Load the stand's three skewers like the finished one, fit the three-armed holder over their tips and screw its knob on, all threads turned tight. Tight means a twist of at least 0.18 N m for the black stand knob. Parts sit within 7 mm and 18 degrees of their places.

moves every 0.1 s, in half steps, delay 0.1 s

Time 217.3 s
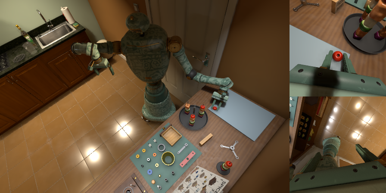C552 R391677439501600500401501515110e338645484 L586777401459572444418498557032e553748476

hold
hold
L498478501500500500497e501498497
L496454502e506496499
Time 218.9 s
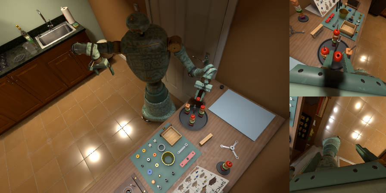C552 R391677439501600500401501515110e338645484 L548735400460572443417499556028e558746481

L430470491e504490469
L451482491500500500500
L473490496
L490494498
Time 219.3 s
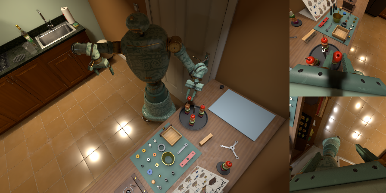C552 R391678439501600500401501515110e338645484 L534729398461572443417499555028e559744475

hold
hold
L500500500
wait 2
L501508502
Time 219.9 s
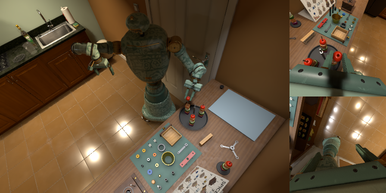C552 R391677439501600500401501515110e338645484 L532728397461572443417499556028e559744475

L501520502
L501524502
L500524500
L500530500e464520514
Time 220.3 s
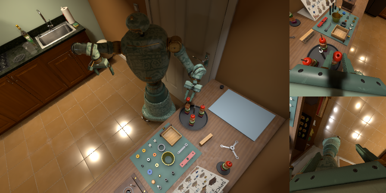C552 R391677439501600500401501515110e338645484 L532731398460572443417499556028e557746477

L503540501e454524516
L501550502
L500554500
L500546500
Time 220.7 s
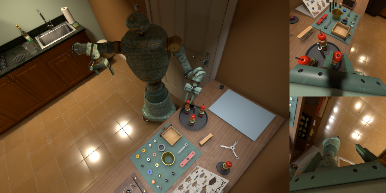C552 R391677439501600500401501515110e338645484 L532738398460572443417499556028e548750480

L501532502500498500514
L501516502
hold
hold
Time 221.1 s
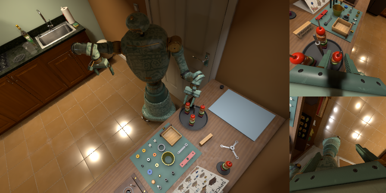C552 R391677439501600500401501515110e338645484 L532747398460572443417498555042e542753484

hold
hold
L506482512e514496502
L517464525e538490505
L538448535500494500500e564480512
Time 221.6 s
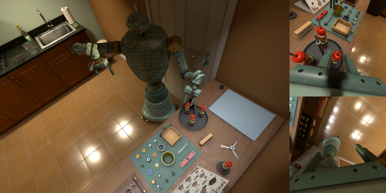C552 R391678438501600500401501515110e338645484 L533745399461572443417499555042e543753484

L558444535502488499500e577470515
L583452518504478498500e571468511
L603466499505468497500e558468500
L614476487505464497500e546474493
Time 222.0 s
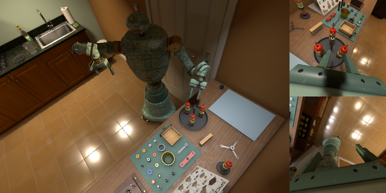C552 R391677439501600500401501515110e338645484 L547734404469573439411499545042e557748486

L618480481504464498500e537476485
L617482479504464498500e533476481
L617480479504462498500e530474476
L612476482504464498500e528472475
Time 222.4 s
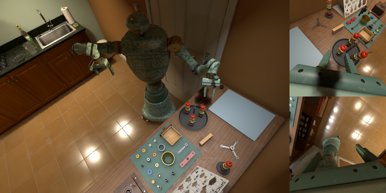C552 R391677439501600500401501515110e338645484 L572730401486576436402499520042e566742484

L605474485502466499500e527472473
L581478488502472499500e519478479
L555482493499480498500
L528488497499490498500
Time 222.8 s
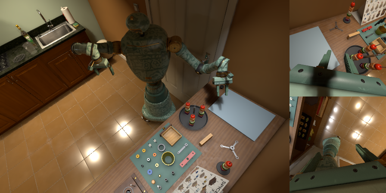C552 R391677439501600500401501515110e338645484 L591726398500577436400499499042e571736479

L509496500
hold
hold
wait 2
B503502496
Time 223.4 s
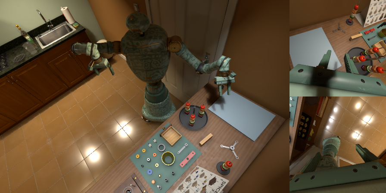C552 R391677439501600500401501515110e338645484 L593725397502577436400499496042e572735478

B509506489
B516510482
B521513476
B525516471
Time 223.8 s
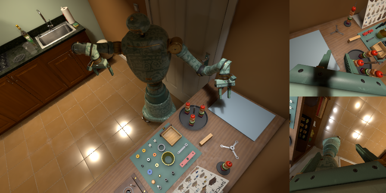C552 R390677438501600500402501518110e339645484 L591725391500576435400499499042e572735471

B528517468
B529518467
B527517469
B524515472
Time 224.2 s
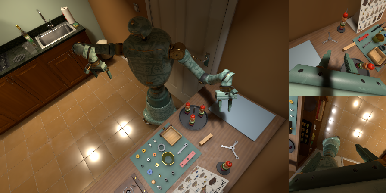C552 R388677431501600500404501528110e341645483 L583725364494577436400499509042e573735449

B520513477
B515509483
B508505491
hold
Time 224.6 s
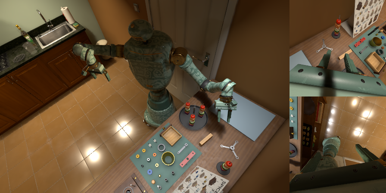C552 R386677427501600500406501533110e343645482 L577725348490577437401499515042e572735432

hold
hold
hold
hold
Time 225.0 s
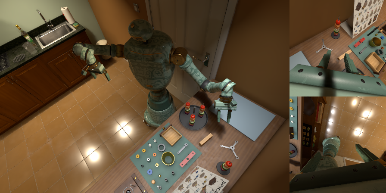C552 R386677428501600500406501534110e343645482 L577725349490577437401499515042e571735431

L496484484504496500500
L493468468509492500500
L490458445515484499500e535428444
L491460428520476499500e529412429
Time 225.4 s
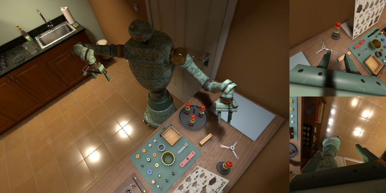C552 R386677427501600500406501534110e343645482 L576722345491579439401499512042e574731428

L496480421520470499500e512420427
L502508425518466500500e487446435
L509542428514464502500
L513570437510464502500
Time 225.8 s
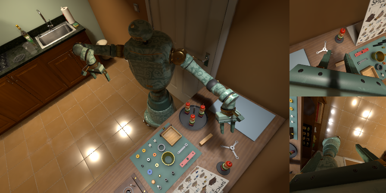C552 R386678427501600500406501534110e343645482 L575718330504587451400500492042e577715414

L517592449505468502500
L523602461500470500500
L529606474497474499500
L535610485495478498500
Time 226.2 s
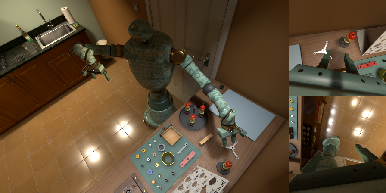C552 R386678427501600500406501534110e343645482 L579736319514590458405500469042e570716408

L538608496492482497500
L544604507490484494500
L550594519487490493500
L554582527485494492500
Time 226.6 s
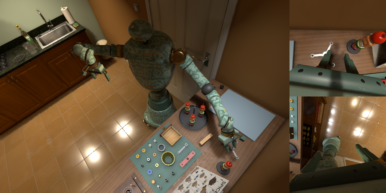C552 R386677427501600500406501534110e343645482 L588760318523587456411501455042e569722412

L545558527486498494500
L533536521490500494500
L517516512
L507506505
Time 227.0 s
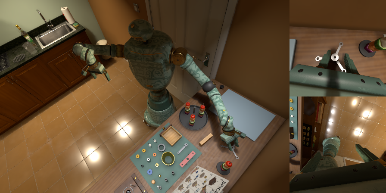C552 R386677427501600500406501534110e343645482 L597771323527582449411501453042e574727422

L501500502
hold
hold
L501514502498500501500
L503526501
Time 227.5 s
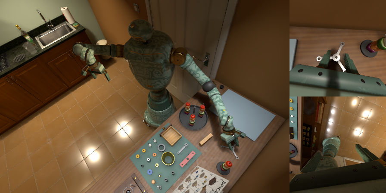C552 R386677427501600500406501534110e343645482 L597772323528582449411501454042e574727423

L503532501
L500526500499500498495
L498518501
L498508501500500500495
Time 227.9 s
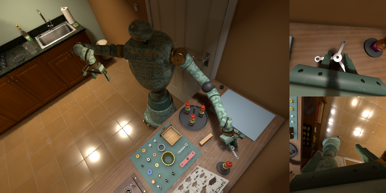C552 R386677427501600500406501534110e343645482 L597778323528581448411501454037e573729423

hold
L501500502500500500495
hold
L500498500500500500495
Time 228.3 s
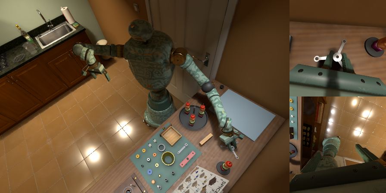C552 R386677427501600500406501534110e343645482 L597779323528581449411501454027e573729423

hold
L500494500
L501478502
L501456502500500500495
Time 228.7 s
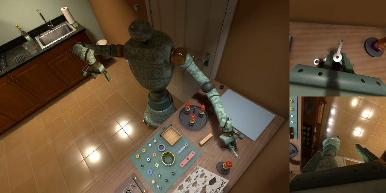C552 R386677427501600500406501534110e343645482 L597778323528581449411501454026e573729423

L499430503500502500500
L493414504500508500500
L483404511500520500500
L469404518500530500500
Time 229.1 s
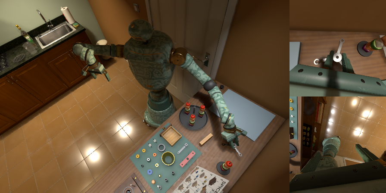C552 R386677427501600500406501534110e343645482 L597766323526581448410501455026e576726424

L461404524500534500500
L455406527500534500500
L451408527500534500500
L450410525500534500500
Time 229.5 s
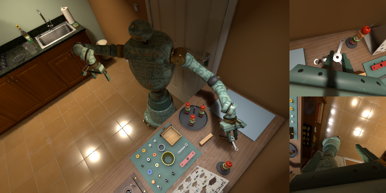C552 R386677427501600500406501534110e343645482 L590746328515581443403500476026e583721428

L455416523500532500500
L461420520502530499500
L470440515503524501500
L479458508501516502500
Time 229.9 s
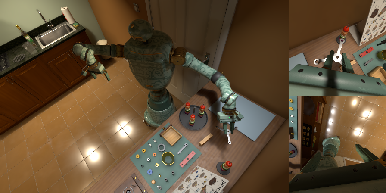C552 R386677427501600500406501534110e343645482 L581728332502581441400501498026e588714430

L490478503
hold
hold
hold
B501497504
